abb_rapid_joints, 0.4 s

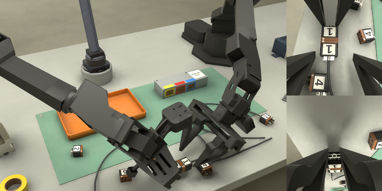R joints 38 43 67 33 55 -68, 469 -30 35, -3 55 -84, -100 -2 3, 15. L joints 38 40 72 39 52 106, 462 33 43, -3 -60 -80, -100 3 2, 52. Camera 853 -314 577, -70 40 -59, 49 87 0
T_ROB_R: MoveAbsJ [38.3,42.8,66.7,33.3,55.0,-68.3], vmax, fine, tool0;
T_ROB_R: g_MoveTo 14.9;
T_ROB_L: MoveAbsJ [37.7,39.7,72.3,38.7,52.1,106.1], vmax, fine, tool0;
T_ROB_L: g_MoveTo 51.9;

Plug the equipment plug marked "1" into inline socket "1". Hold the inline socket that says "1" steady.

T_ROB_R: MoveAbsJ [38.4,41.4,65.9,31.5,57.0,-65.0], vmax, fine, tool0;
T_ROB_R: g_MoveTo 10.4;
T_ROB_L: MoveAbsJ [33.7,21.4,93.9,41.9,51.4,99.1], vmax, fine, tool0;
